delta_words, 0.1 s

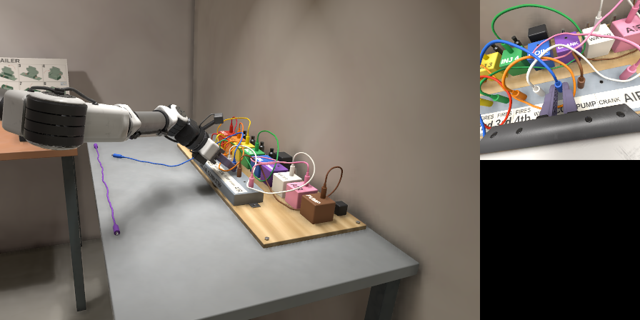R -2 377 1020, 71 63 31, 40 0 -92, 11. Base. Camera 443, 2 33 94, 100 -6 0

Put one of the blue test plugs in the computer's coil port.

R down 17 tipleft 1 close 11 B500500500
